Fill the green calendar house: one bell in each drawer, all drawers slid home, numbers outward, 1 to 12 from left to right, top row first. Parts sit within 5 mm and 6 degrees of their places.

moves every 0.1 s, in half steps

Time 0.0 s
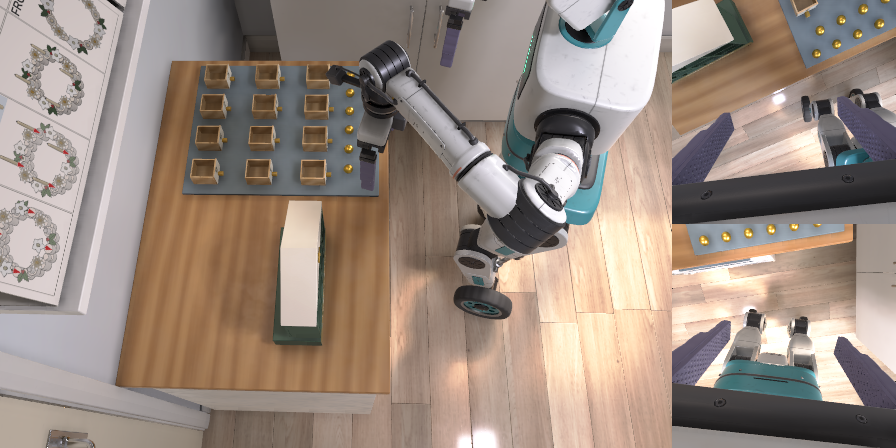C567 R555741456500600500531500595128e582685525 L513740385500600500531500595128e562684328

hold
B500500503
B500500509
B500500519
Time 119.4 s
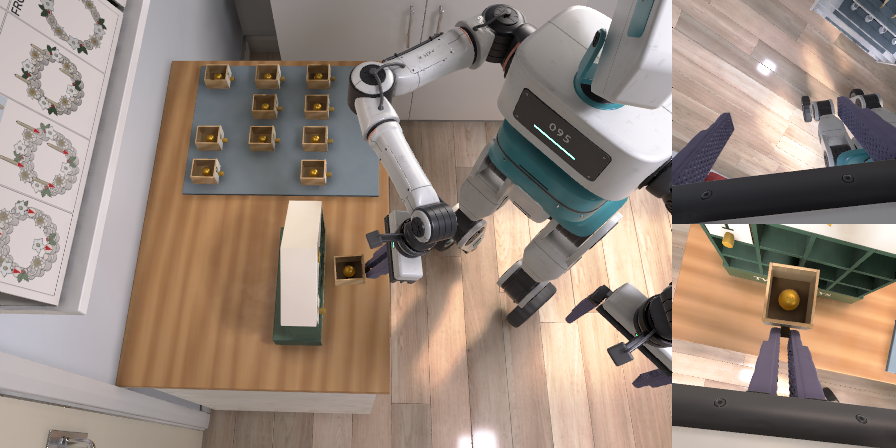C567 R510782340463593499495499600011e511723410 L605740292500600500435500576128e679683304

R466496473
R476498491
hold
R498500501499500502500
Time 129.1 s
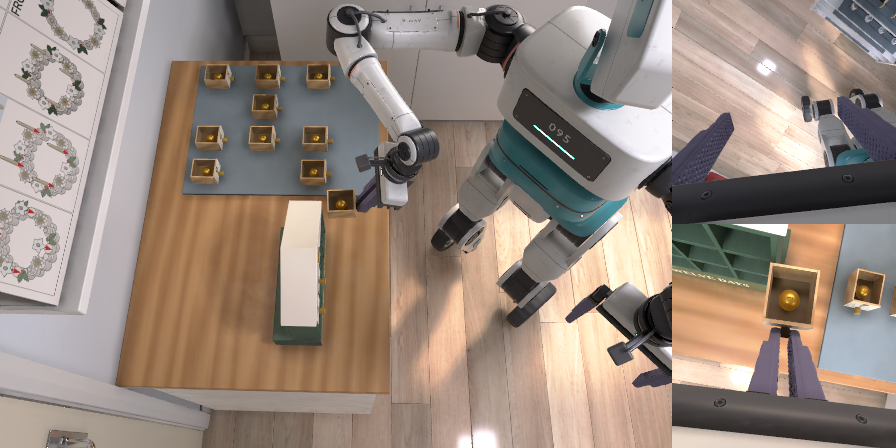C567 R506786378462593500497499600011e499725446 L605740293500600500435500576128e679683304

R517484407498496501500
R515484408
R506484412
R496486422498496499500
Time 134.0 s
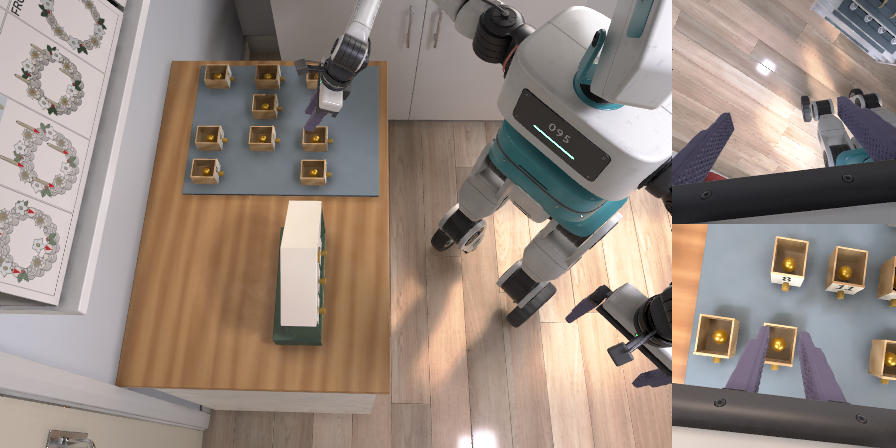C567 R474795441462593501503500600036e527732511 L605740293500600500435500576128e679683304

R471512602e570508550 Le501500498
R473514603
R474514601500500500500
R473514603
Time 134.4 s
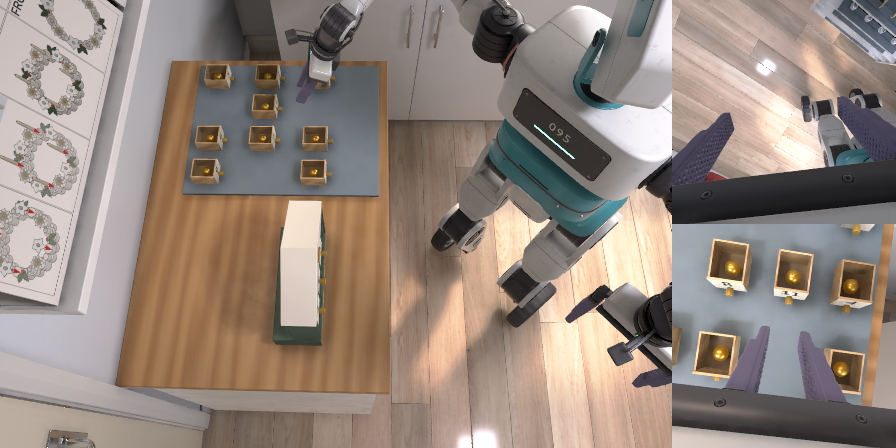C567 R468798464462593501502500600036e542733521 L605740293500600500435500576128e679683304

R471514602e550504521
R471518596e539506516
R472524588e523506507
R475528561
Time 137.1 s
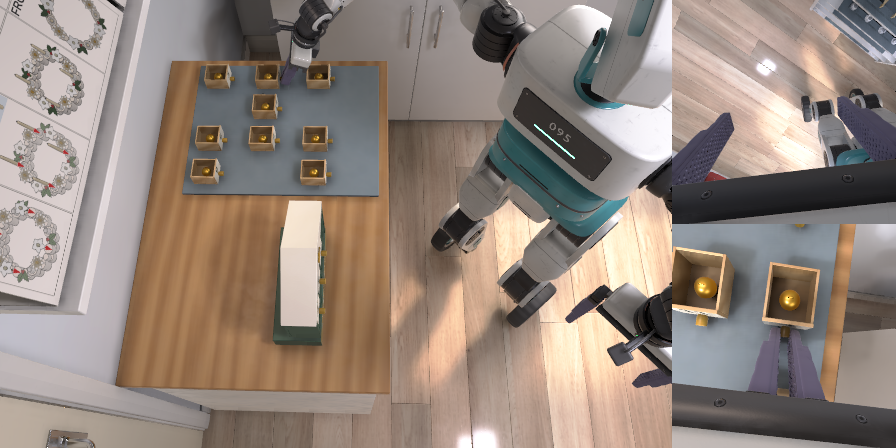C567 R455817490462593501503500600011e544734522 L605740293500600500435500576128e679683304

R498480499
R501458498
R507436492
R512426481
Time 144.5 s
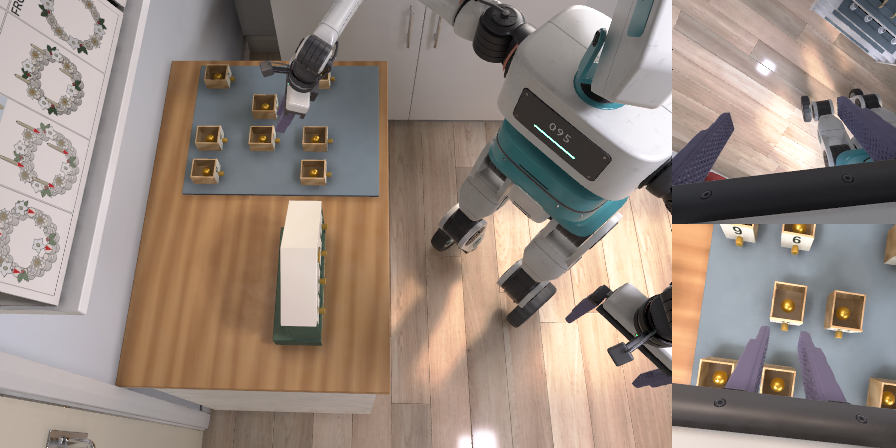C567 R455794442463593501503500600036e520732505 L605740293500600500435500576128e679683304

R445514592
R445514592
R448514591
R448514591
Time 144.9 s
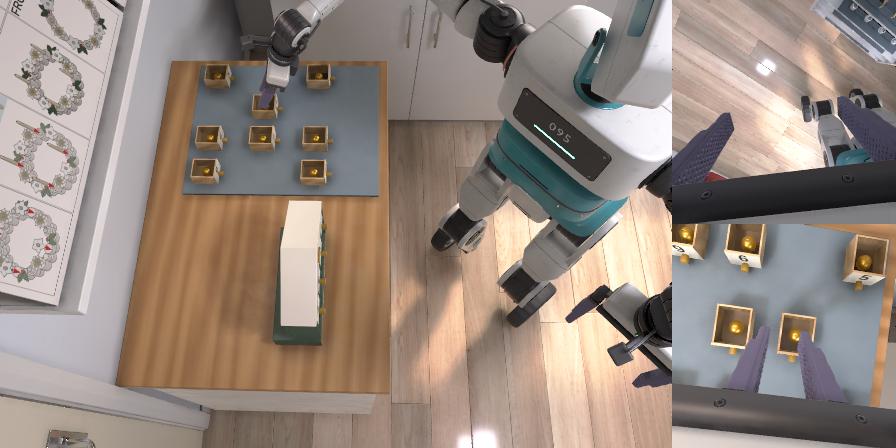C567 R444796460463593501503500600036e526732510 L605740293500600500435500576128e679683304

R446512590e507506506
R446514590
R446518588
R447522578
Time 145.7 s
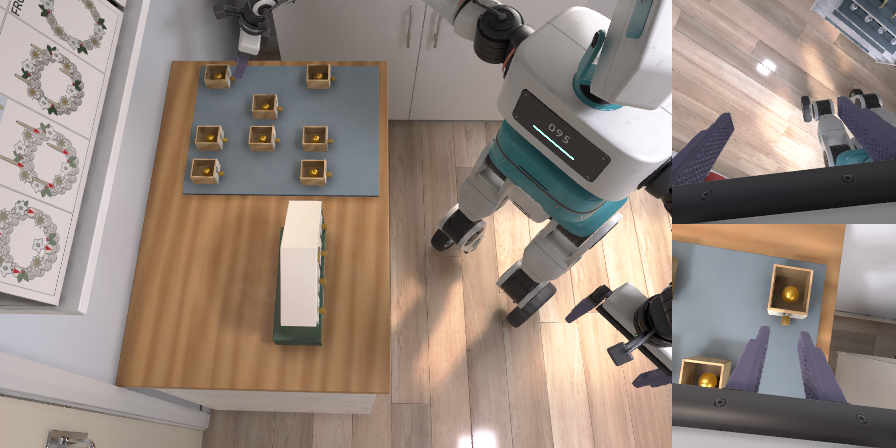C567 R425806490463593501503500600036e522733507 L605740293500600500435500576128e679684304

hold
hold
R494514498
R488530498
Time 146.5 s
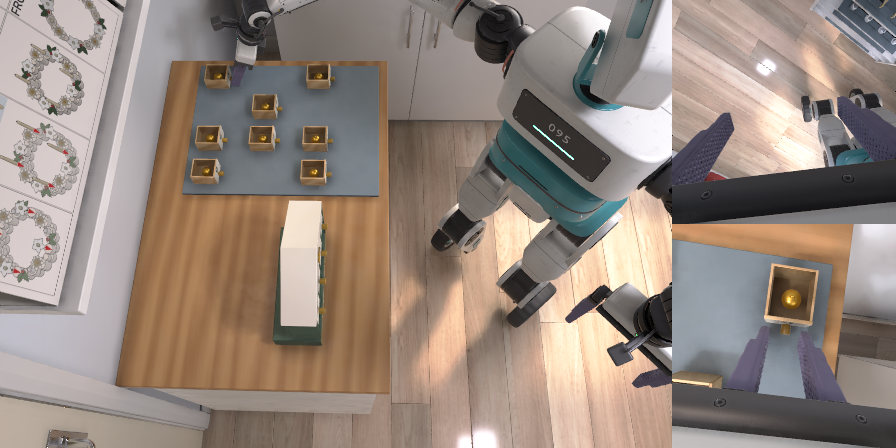C567 R421815490463593501503500600036e518735502 L605740293500600500435500576128e679684304

R496516501
hold
hold
R500498500500500500464
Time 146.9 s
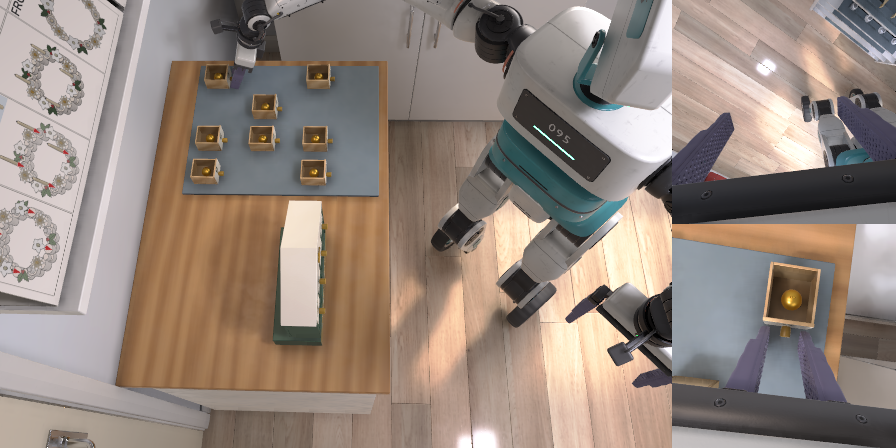C567 R420817490462593501503500600036e517736501 L605740293500600500435500576128e679684304

R498500499
hold
hold
hold
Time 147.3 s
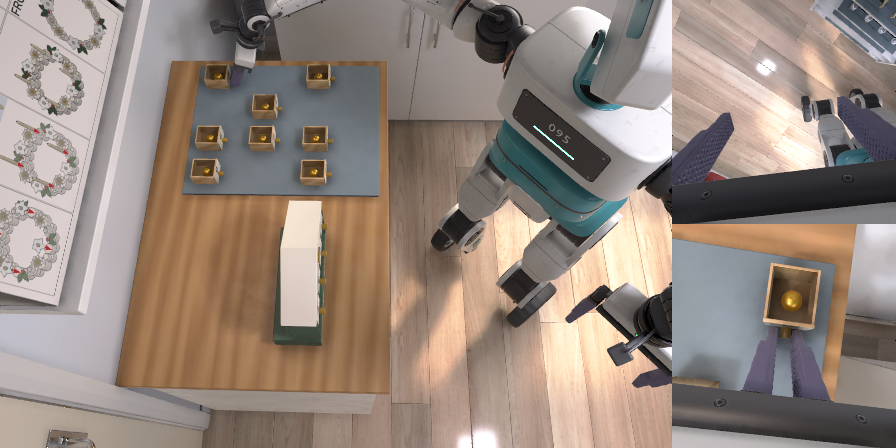C567 R420817490462593501503500600011e517736501 L605740293500600500435500576128e679684304

hold
hold
hold
R500480500
R502458499
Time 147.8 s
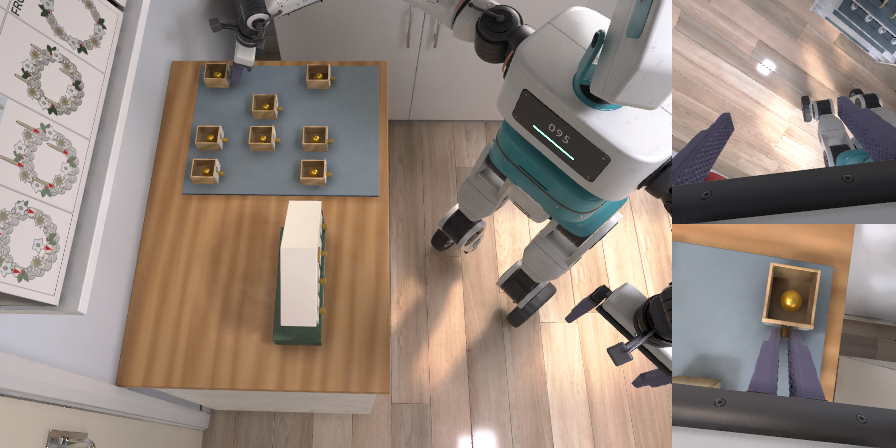C567 R420814490462593501503500600011e517735502 L605740293500600500435500576128e679684304

R506438493
R515428484
R534444462
R552470445
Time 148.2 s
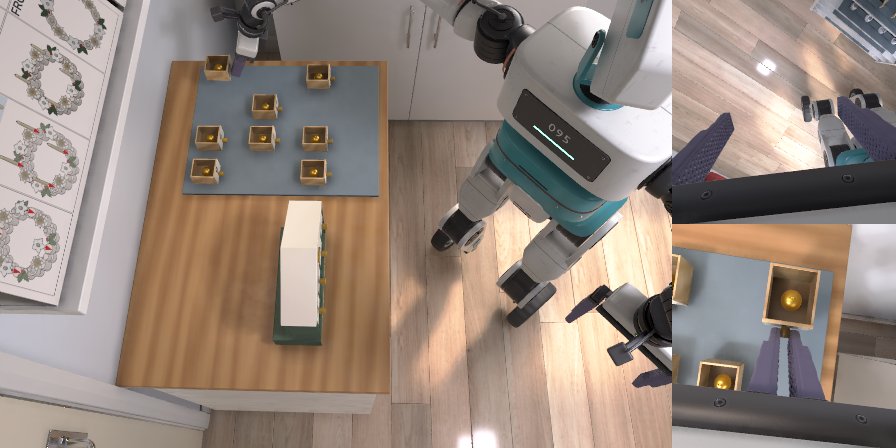C567 R424802486462593501503500600011e521733506 L605740293500600500435500576128e678684304

R562488433500498500500
R566494426
R569498425
R569498425499498498500
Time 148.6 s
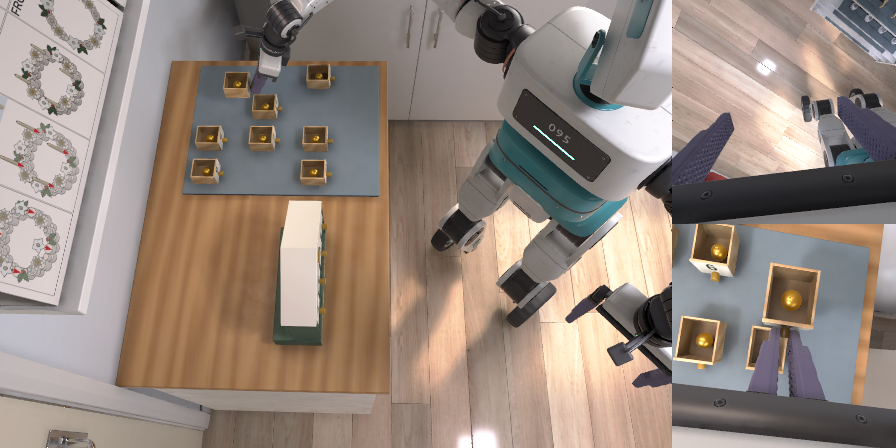C567 R440800468462592501502499600011e527732511 L605740293500600500435500576128e678684304

R569498425
R569498425
R569500425
R569498425499498498500
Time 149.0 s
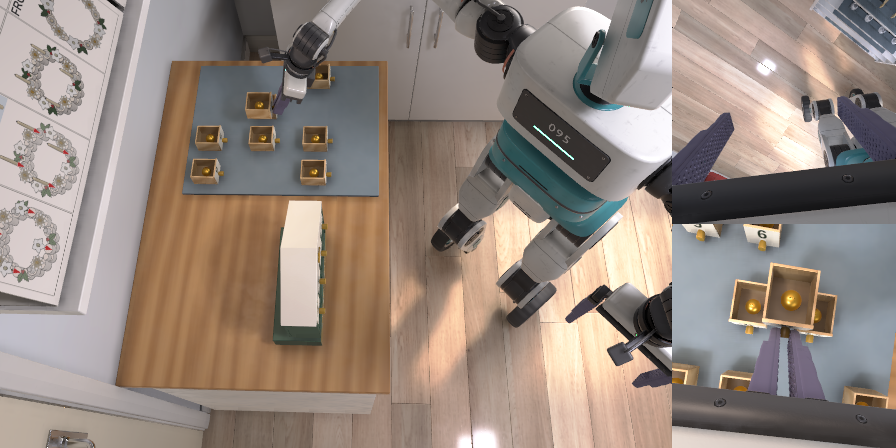C567 R453799454462592501502500600011e527732511 L605740293500600500435500576128e678684304

R569498425
R569498425500498500500
R569496425500498500500
R568496426
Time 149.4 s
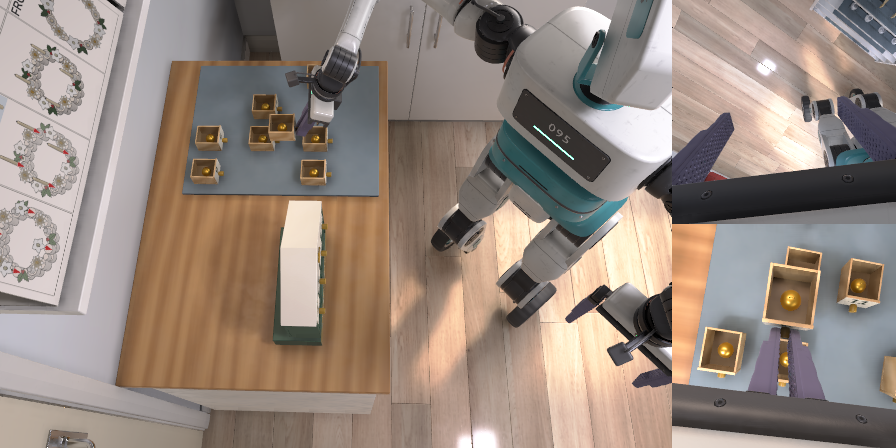C567 R469798437462592500500500600011e522733507 L605740293500600500435500576128e678684304

R568498426501498498500
R567498424e458502452 Le498500499
R567496424498498499500e455498443
R567494424500498500500
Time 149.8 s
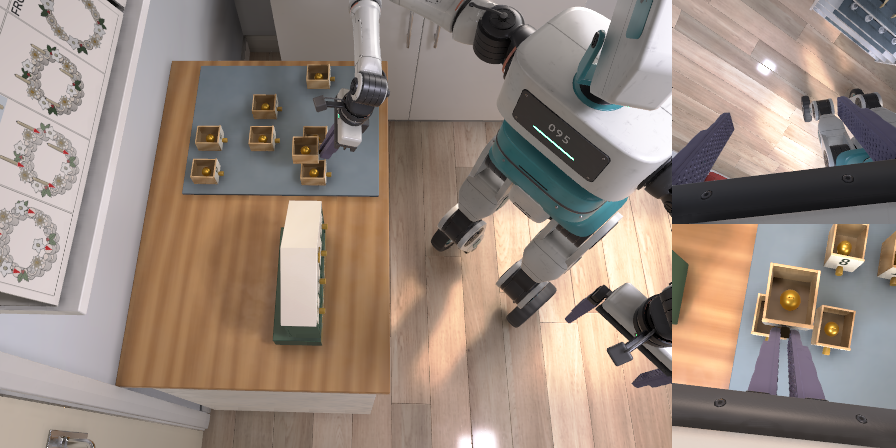C567 R486797419462592500499500600011e513734496 L605740293500600500435500576128e678684304

R565498423501498498500
R560498420
R556498417498498499500
R553496414500496500500
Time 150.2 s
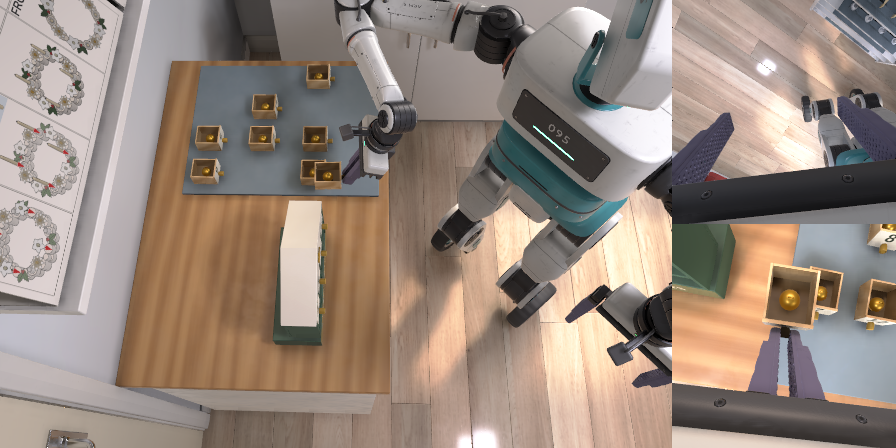C567 R499797401462592499498500600011e503735476 L605740293500600500435500576128e678684304

R545496411
R538496407
R533496403498498499500e492494393
R529496402
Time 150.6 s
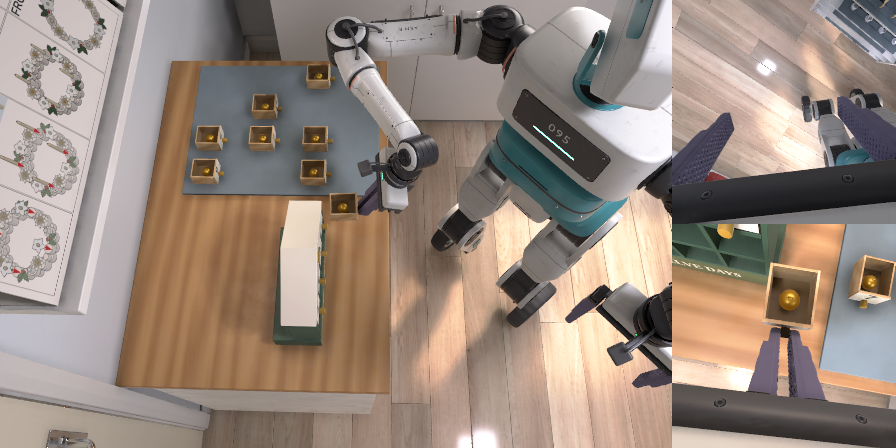C567 R507796380462593499497499600011e499735450 L605740293500600500435500576128e678684304

R523496403
R515496402498498499500
R509496400
R505496399498498501500
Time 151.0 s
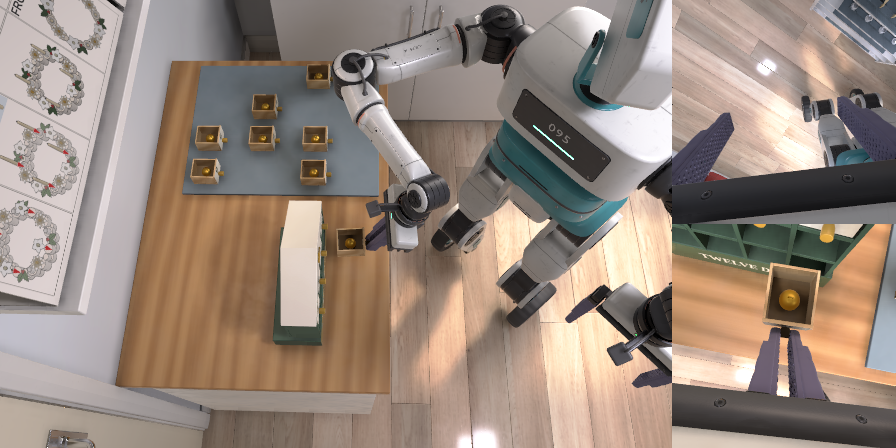C567 R510795361463593499496499600011e502735428 L605740293500600500435500576128e678684304

R501496398
R498496397498496501500
R497496399
R495496400
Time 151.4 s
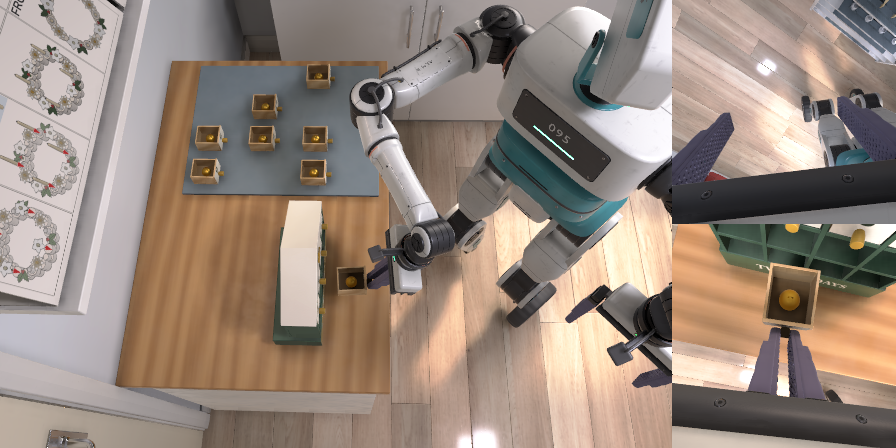C567 R511795336463593499495499600011e511734410 L605740293500600500435500576128e678684304

R488496402498498501500
R480496413
R471496443
R465498471
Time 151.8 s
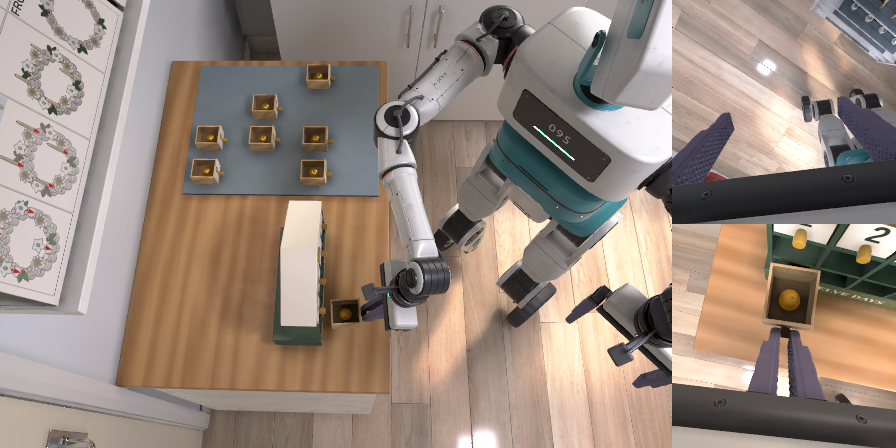C567 R507794320463593499494499600011e522732396 L605740292500600500435500576128e678684304

R474500490498498501500
hold
hold
hold
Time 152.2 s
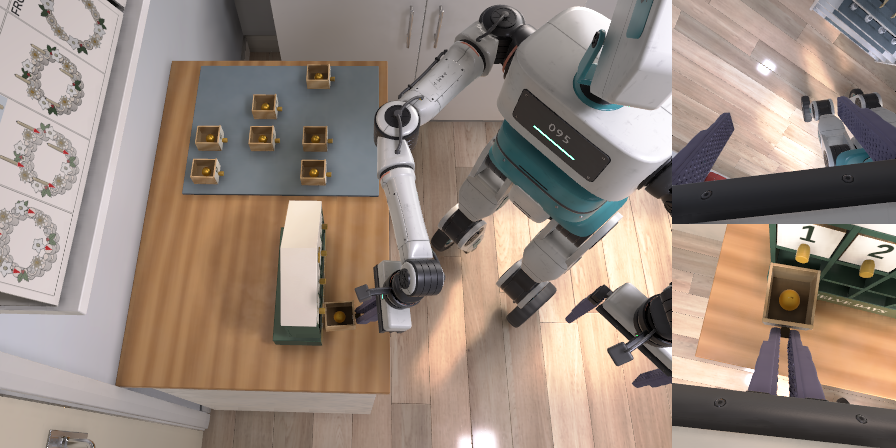C567 R504794319462593497494500600011e522732396 L605740293500600500435500576128e679684304

R493500504
R486498504
R484498506
R484500506
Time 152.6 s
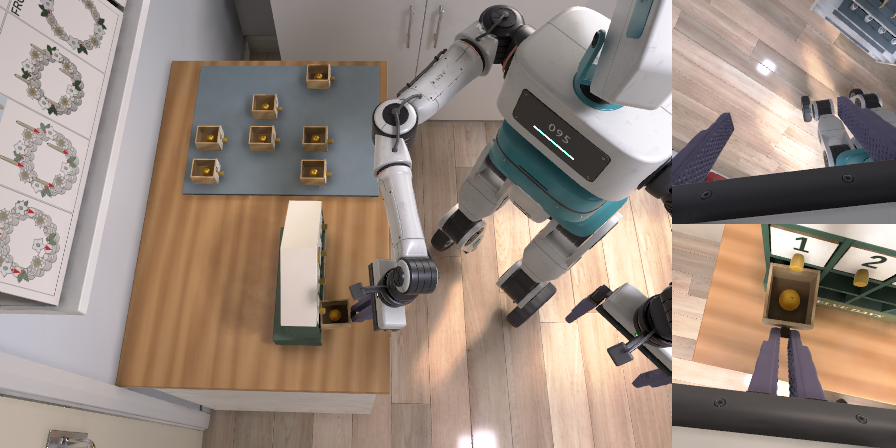C567 R502794320462593498494500600011e521732397 L605740293500600500435500576128e679684304

R481500501500504500500
R477500493500510500500
R469500493500512500500
R460502494499510502500
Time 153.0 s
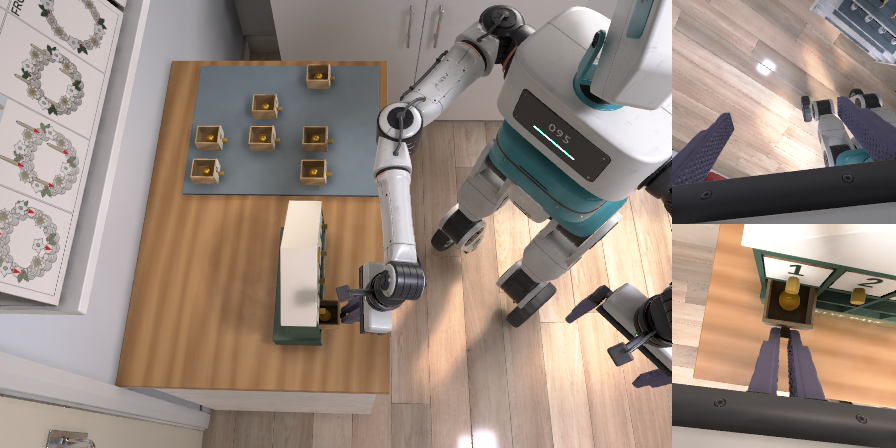C567 R496794319463593500500500600011e523732394 L605740293500600500435500576128e679684304

R455502497499506502500
R456500499
R465500500
R475500499500500500511
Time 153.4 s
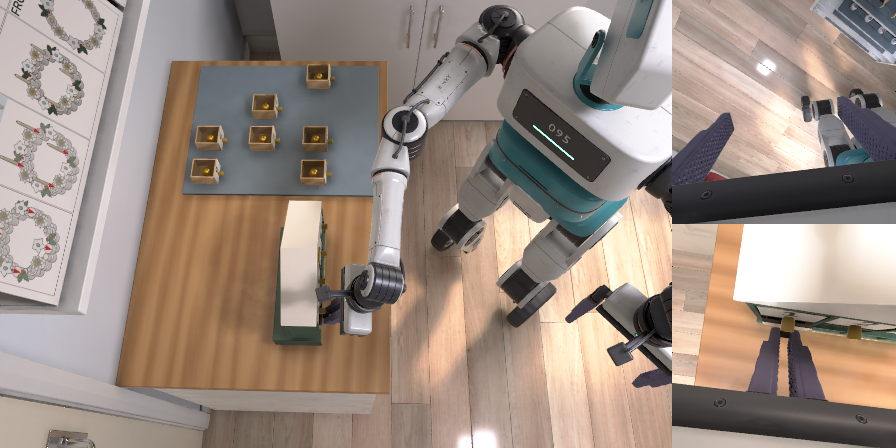C567 R487794319462593501502500600011e525732393 L605740293500600500435500576128e679684304

R488500498
hold
hold
R499500502499500502500
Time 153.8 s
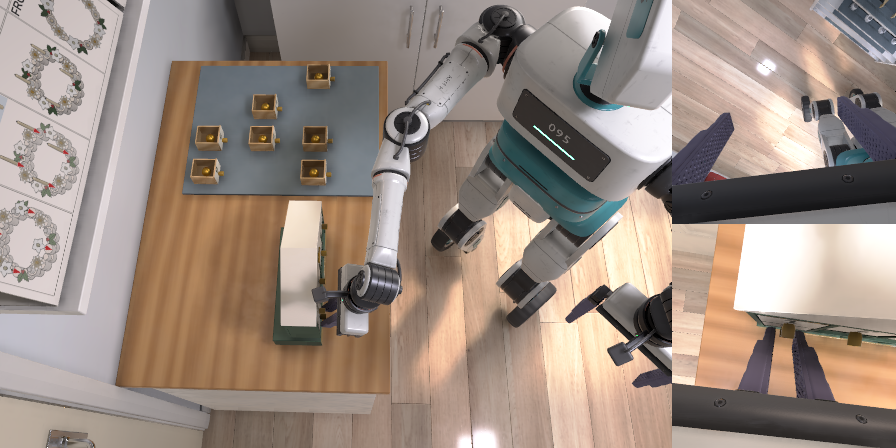C567 R486794319462593501502500600022e526732392 L605740293500600500435500576128e679684304

hold
R500500500
hold
hold
R521500500
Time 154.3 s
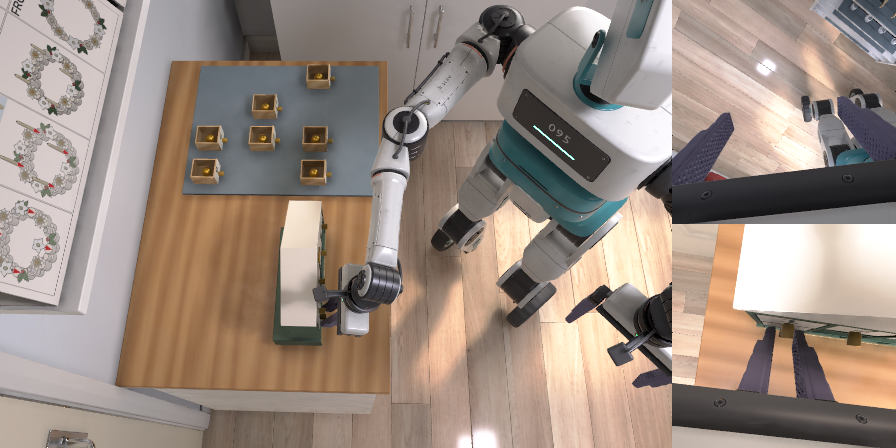C567 R486794319462592501502500600022e526732392 L605740293500600500435500576128e679684304

R543500503
R552500520
R547502544
R529502576
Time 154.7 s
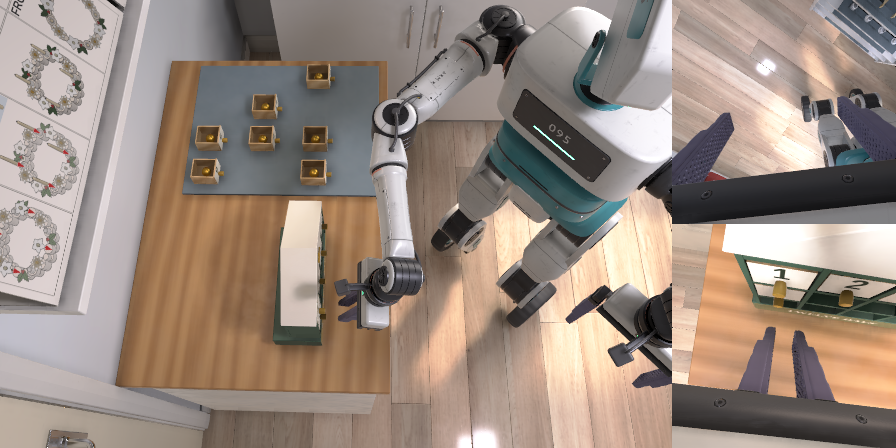C567 R496794323461592501502500600022e519732398 L605740292500600500435500576128e679684304

R511504602501500498514e431512590
R502504611
R500504613
R498504612
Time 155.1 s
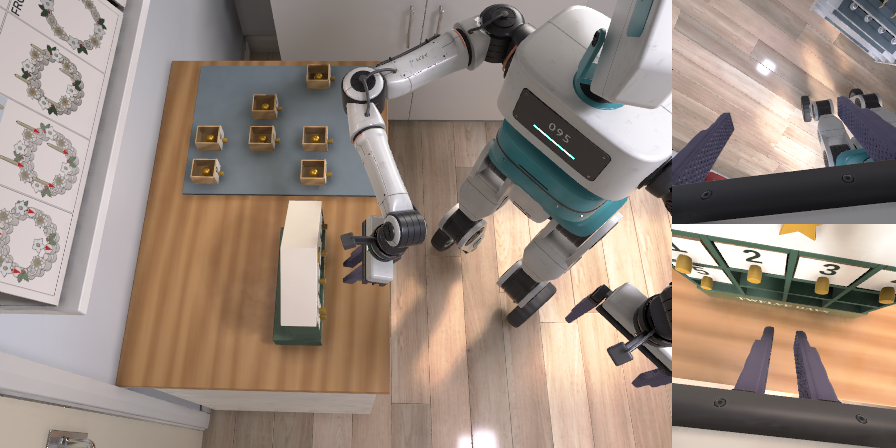C567 R498795346461592500502501600035e505734420 L605740293500600500435500576128e679683304

R494504611
R486506611
R475506610
R466504607
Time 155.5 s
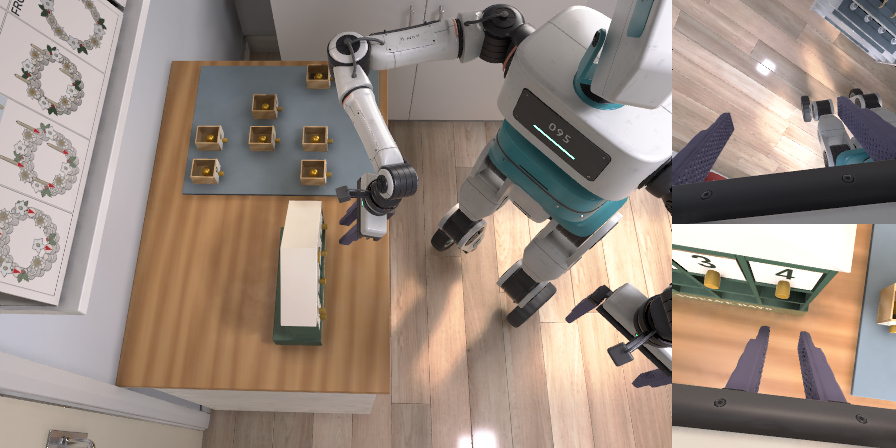C567 R495796370461592500502501600036e499735443 L605740293500600500435500576128e679683304

R458504604
R449506600
R440506595502502499500
R432506586
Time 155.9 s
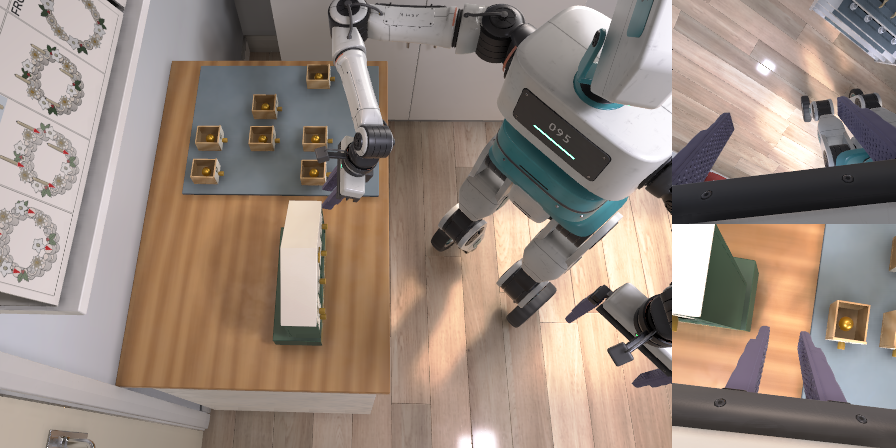C567 R484797392462593500502500600036e500735467 L605740293500600500435500576128e679683304

R426506580
R421506576
R415506573
R414506570
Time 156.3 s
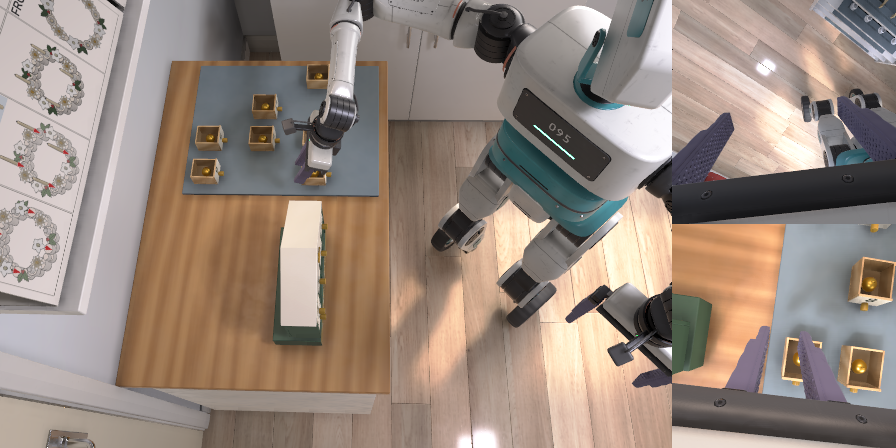C567 R466798409463593501502500600036e505734483 L605740293500600500435500576128e679683304

R415506568
R413506568
R413504568
R413504566
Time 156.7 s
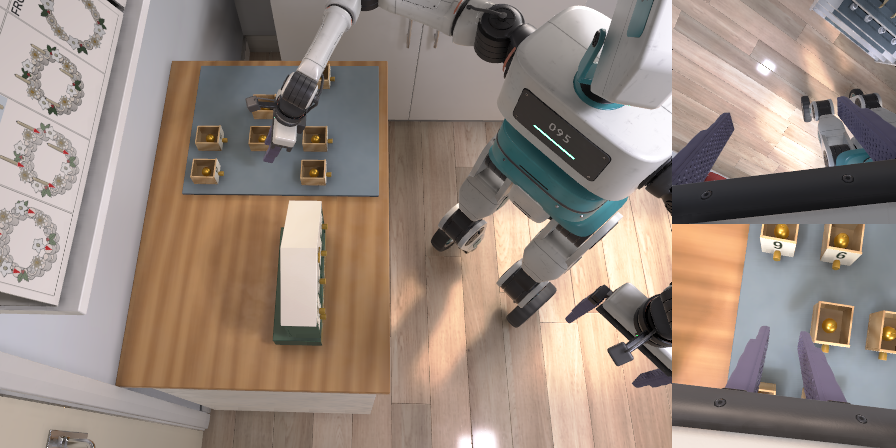C567 R447800425463593501502500600036e509735489 L605740293500600500435500576128e679683304

R413506566
R416512565
R420516559
R440522538
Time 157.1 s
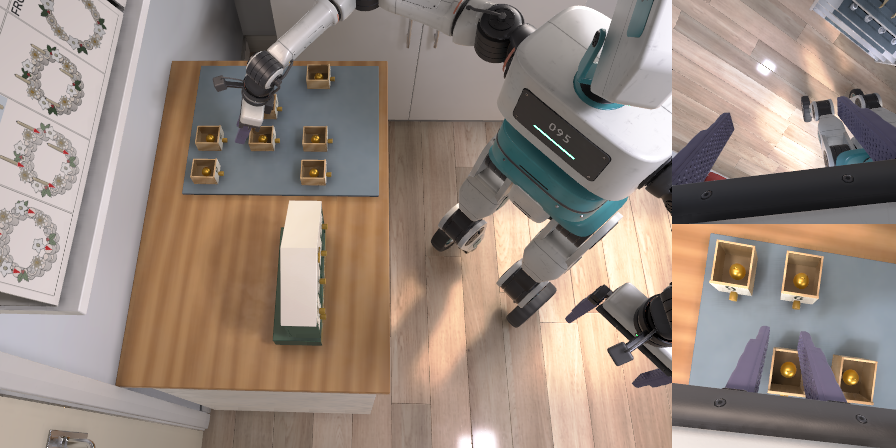C567 R430802437463593501503500600036e509735489 L605740293500600500435500576128e679683304

R463526518
R484518506
hold
hold
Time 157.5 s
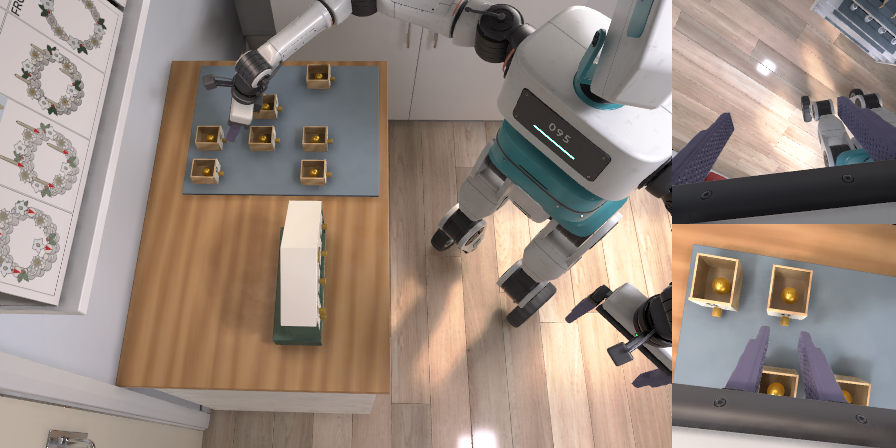C567 R423806441463593501502500600036e507737487 L605740293500600500435500576128e679683304

hold
hold
R494514500
R487530500
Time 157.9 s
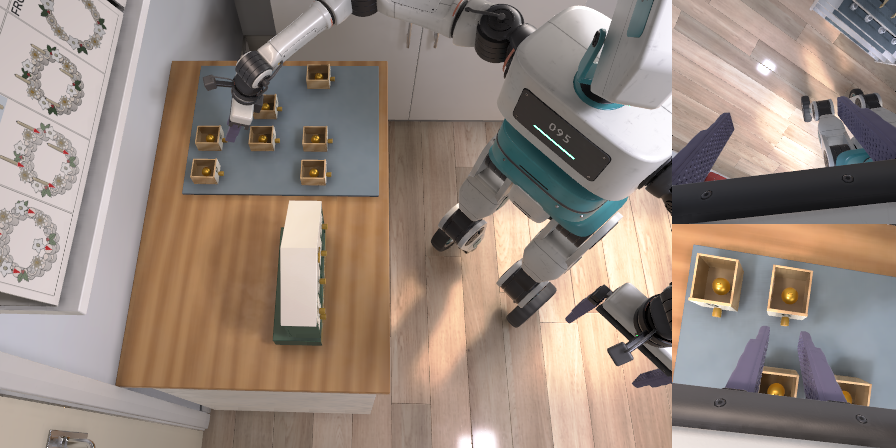C567 R423806441462593501503500600036e507737487 L605740293500600500435500576128e679683304

R485540500e491506483
R485540500e491502483
R485534500e493508483
R487526500
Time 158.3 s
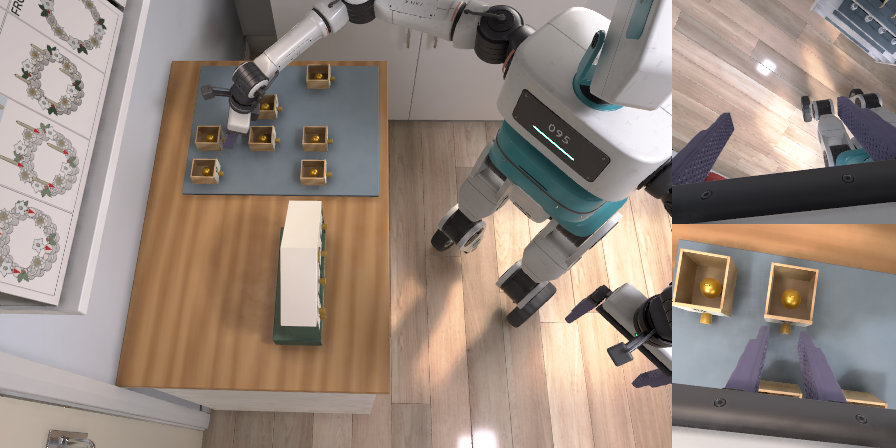C567 R420815441463593501503500600036e506739483 L605740293500600500435500576128e679684304

R494516500
hold
hold
R500498500500500500464
hold
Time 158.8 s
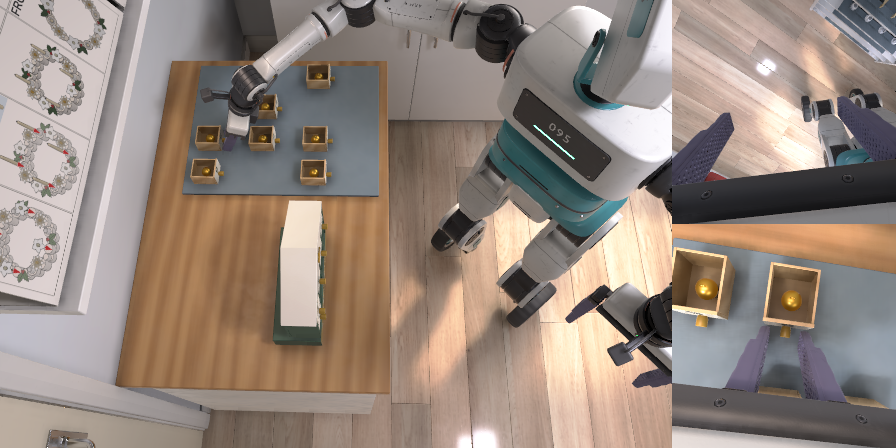C567 R419817441462593501503500600036e505739482 L605740293500600500435500576128e679683304

R500500500
hold
hold
hold
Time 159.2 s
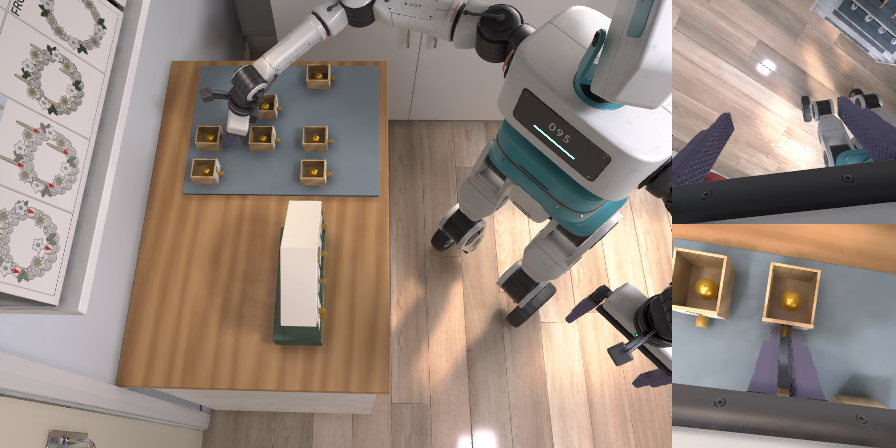C567 R419817441462593501502500600011e505739482 L605740293500600500435500576128e679683304

hold
hold
R500482500
R500460500
R507436496
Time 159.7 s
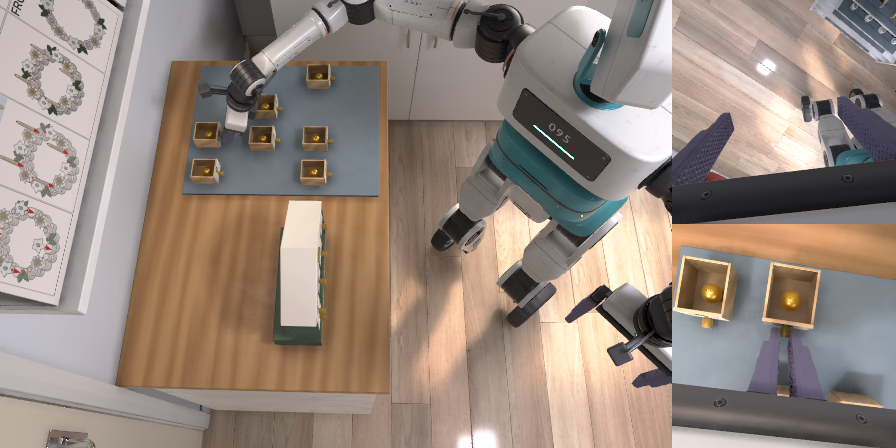C567 R419811441462593501502500600011e505738483 L605740293500600500435500576128e679683304

R519428491
R544444480
R566468468
R581484460
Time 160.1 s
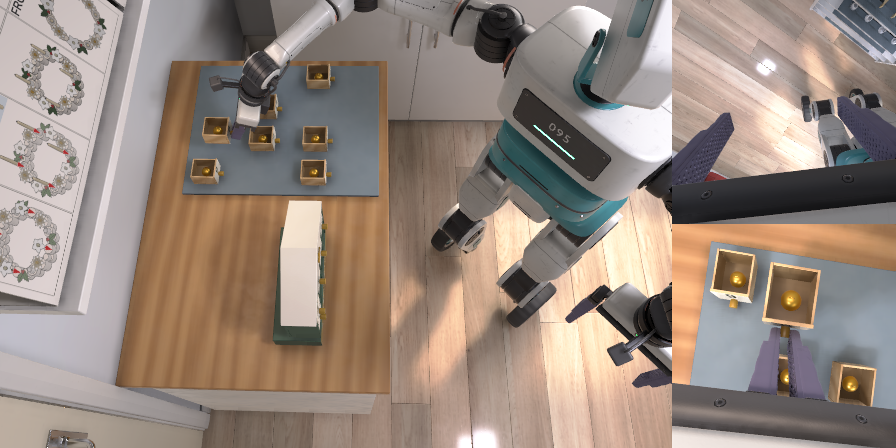C567 R428801437462592501503500600011e508735488 L605740293500600500435500576128e679683304

R588492458501498498500
R592496457
R592498457499498498500
R590498456
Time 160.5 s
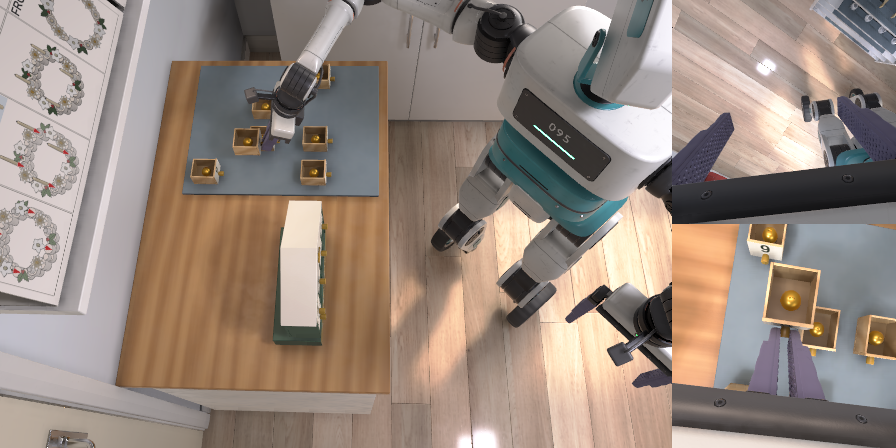C567 R450799427462592500501500600011e511734493 L605740293500600500435500576128e679683304

R590496456501498498500
R592496457
R592498457501498498500
R591498454e487496479 Le499500502
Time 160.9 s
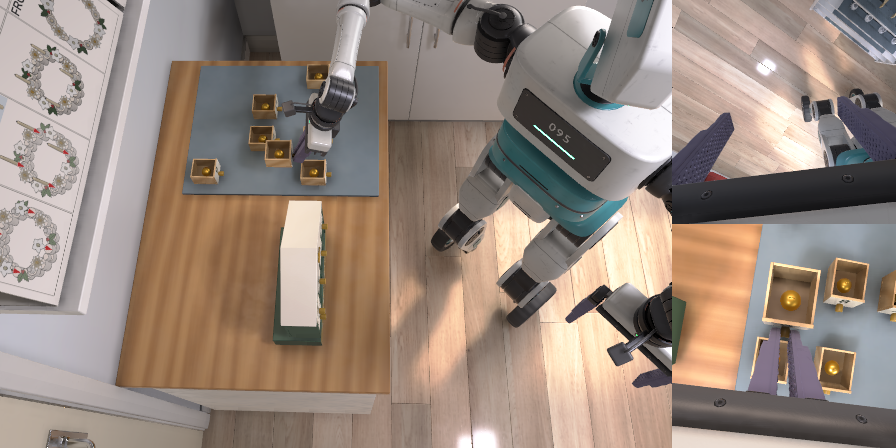C567 R470798417462592500500500600011e510734491 L605740293500600500435500576128e679683304

R590498452501498498500
R586496449
R583496446499498498500
R577496438499496498500
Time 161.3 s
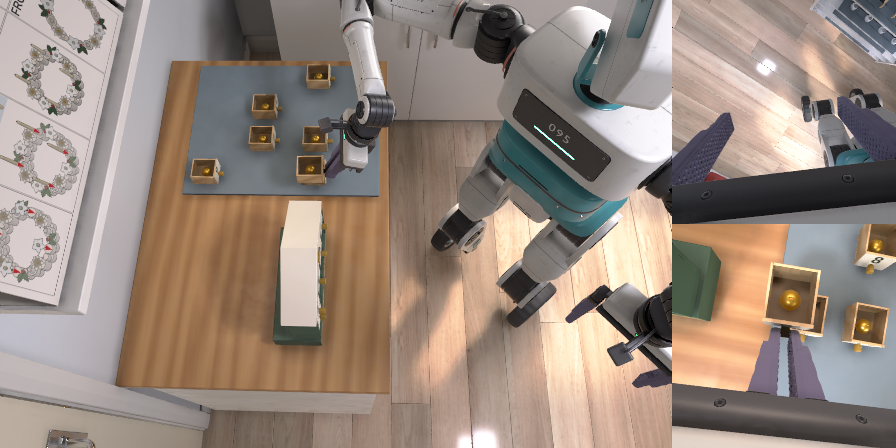C567 R489797406462593499498500600011e505734482 L605740293500600500435500576128e679683304

R573496430500496500500
R565496423e472494400
R558496419500498500500e479496396
R549494414e486498393
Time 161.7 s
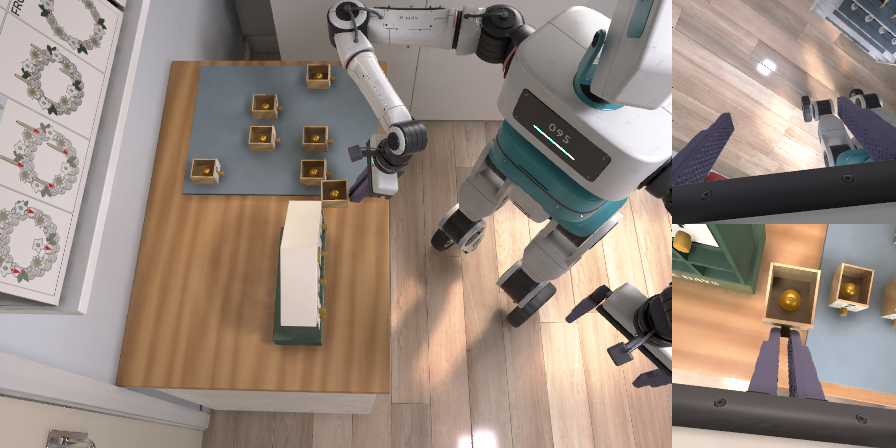C567 R503796388462592499497499600011e499734461 L605740293500600500435500576128e678683304

R540496410e496500394 Le501504498
R530494407500498500500
R523496403498496499500
R515498402
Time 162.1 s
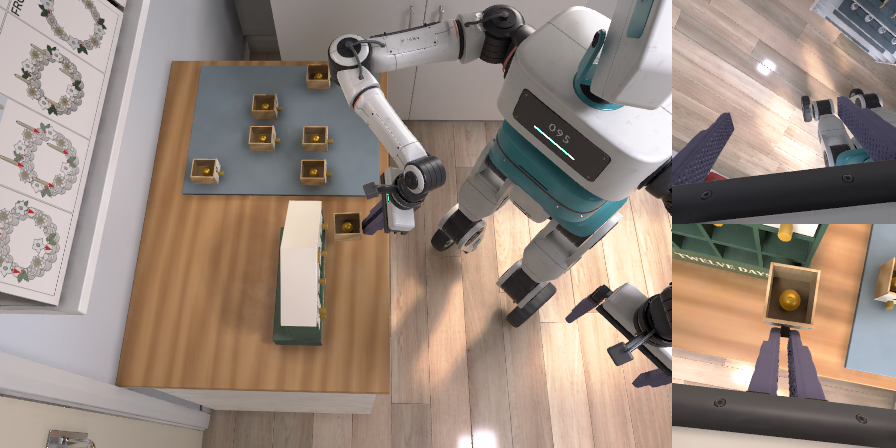C567 R509795367462593499496499600011e500734437 L605740293500600500435500576128e678684304

R507496400498498499500
R505496399
R503496401498496501500
R493496404
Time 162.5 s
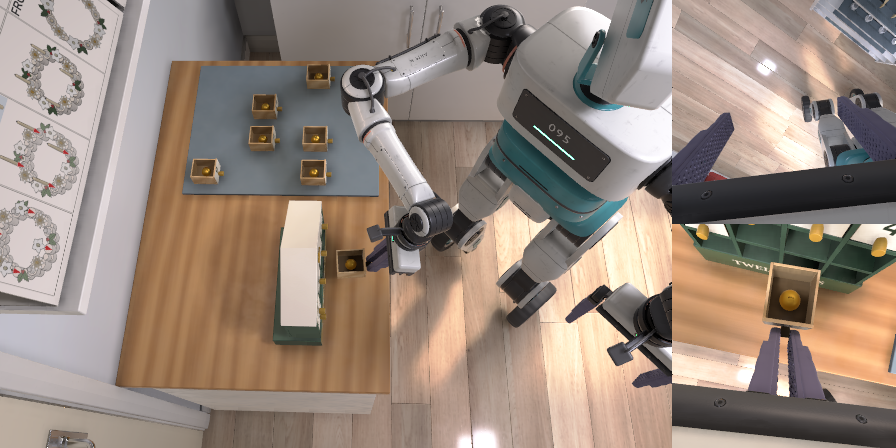C567 R510794345463593499494499600011e506733418 L605740293500600500435500576128e678684304

R484496414
R474498442
R468498474498498501500
R477500493
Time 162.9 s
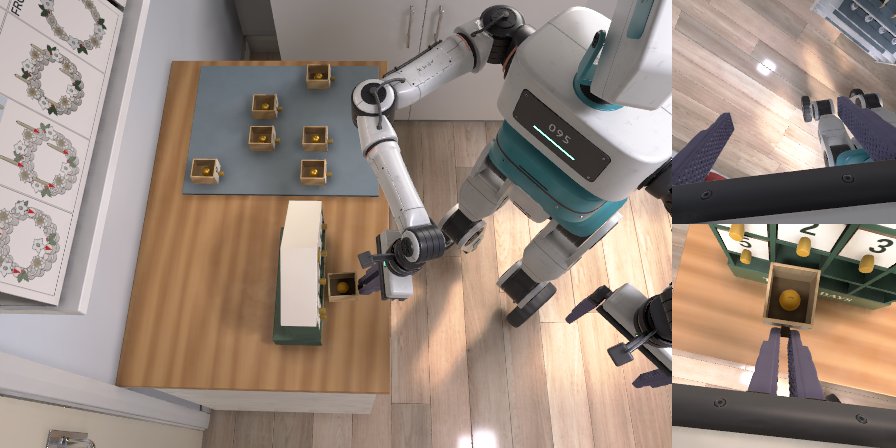C567 R505794335463593498494500600011e511733409 L605740293500600500435500576128e679684304

R490500499
hold
hold
R493500502
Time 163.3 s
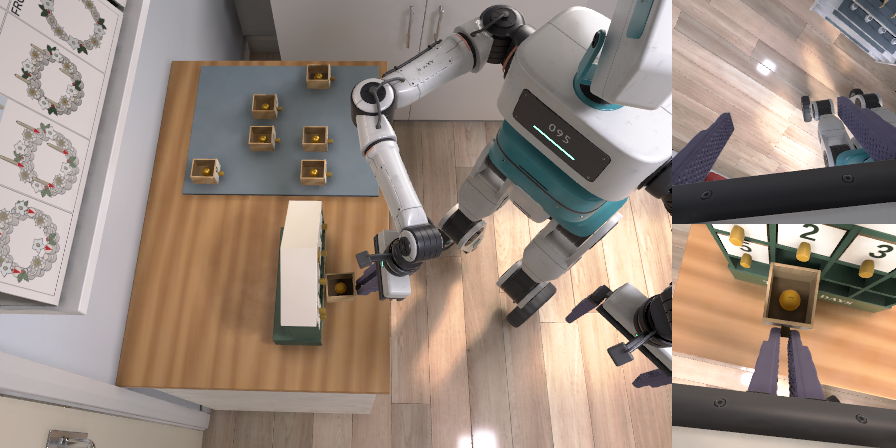C567 R505794335462593498493500600011e511733409 L605740293500600500435500576128e679684304

R486500504
R484498506
R484498506
R481500501500504500500
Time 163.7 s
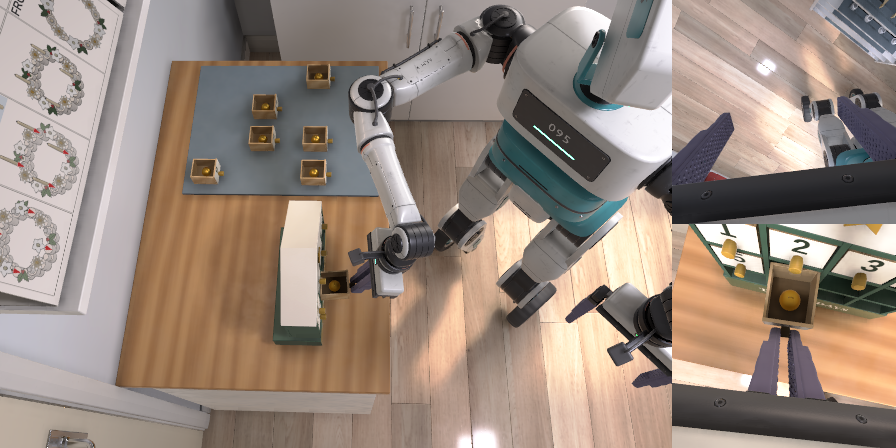C567 R501794336462593498494500600011e510732411 L605740293500600500435500576128e679684304

R476502495500510500500
R469502493500512500500
R462502493500510500500
R456500495499506502500
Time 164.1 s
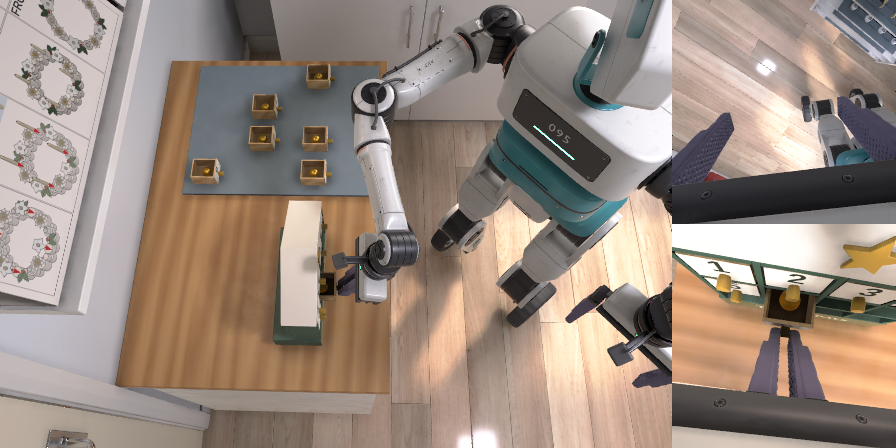C567 R494794334463593501502500600011e511733409 L605740293500600500435500576128e679684304

R454500499
R464500502
R477500501500500500511
R487500500
